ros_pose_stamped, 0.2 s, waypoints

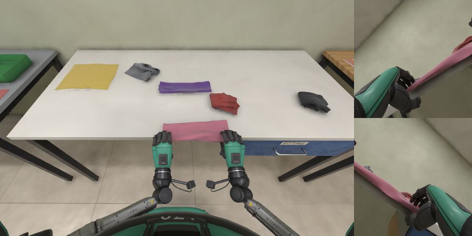R 425 -199 797, 86 2 -51, 51 1 86, 33, tips 15 22 124, 21 71 125, 4 70 125, -13 71 121, -27 72 109. L 422 40 795, 87 1 -50, -50 -1 -87, 34, tips 15 -22 124, 21 -71 125, 4 -71 125, -12 -70 122, -27 -72 109. Base. Head 0 49. Camera 104 0 1359, 61 0 -79, 0 -100 0
right_pose: {position: {x: 0.4249, y: -0.1993, z: 0.7966}, orientation: {x: 0.608, y: 0.619, z: 0.355, w: 0.347}}
right_gripper: {position: 0.0332}
right_thumb: {thumb_x: 0.0152, thumb_y: 0.0224, thumb_z: 0.1242}
right_index: {index_x: 0.0214, index_y: 0.0712, index_z: 0.1249}
right_middle: {middle_x: 0.0043, middle_y: 0.0701, middle_z: 0.1252}
right_ring: {ring_x: -0.0126, ring_y: 0.0714, ring_z: 0.1211}
right_little: {little_x: -0.0272, little_y: 0.0723, little_z: 0.1090}
left_pose: {position: {x: 0.4222, y: 0.0397, z: 0.7949}, orientation: {x: -0.618, y: 0.607, z: -0.351, w: 0.356}}
left_gripper: {position: 0.0340}
left_thumb: {thumb_x: 0.0154, thumb_y: -0.0221, thumb_z: 0.1241}
left_index: {index_x: 0.0209, index_y: -0.0713, index_z: 0.1250}
left_middle: {middle_x: 0.0037, middle_y: -0.0710, middle_z: 0.1250}
left_ring: {ring_x: -0.0122, ring_y: -0.0701, ring_z: 0.1218}
left_little: {little_x: -0.0275, little_y: -0.0724, little_z: 0.1092}
base: {forward: 0.0000, left: 0.0000, turn_left: 0.000}
head: {pan: 0.001, tilt: 0.850}

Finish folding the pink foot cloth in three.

right_pose: {position: {x: 0.4219, y: -0.1993, z: 0.8004}, orientation: {x: 0.608, y: 0.619, z: 0.355, w: 0.347}}
right_gripper: {position: 0.0258}
right_thumb: {thumb_x: 0.0152, thumb_y: 0.0264, thumb_z: 0.1242}
right_index: {index_x: 0.0214, index_y: 0.0672, index_z: 0.1249}
right_middle: {middle_x: 0.0043, middle_y: 0.0651, middle_z: 0.1252}
right_ring: {ring_x: -0.0126, ring_y: 0.0675, ring_z: 0.1211}
right_little: {little_x: -0.0272, little_y: 0.0673, little_z: 0.1090}
left_pose: {position: {x: 0.4203, y: 0.0397, z: 0.7997}, orientation: {x: -0.618, y: 0.607, z: -0.351, w: 0.356}}
left_gripper: {position: 0.0270}
left_thumb: {thumb_x: 0.0154, thumb_y: -0.0261, thumb_z: 0.1241}
left_index: {index_x: 0.0209, index_y: -0.0673, index_z: 0.1250}
left_middle: {middle_x: 0.0037, middle_y: -0.0670, middle_z: 0.1250}
left_ring: {ring_x: -0.0122, ring_y: -0.0651, ring_z: 0.1218}
left_little: {little_x: -0.0275, little_y: -0.0674, little_z: 0.1092}
base: {forward: -0.0001, left: 0.0000, turn_left: 0.000}
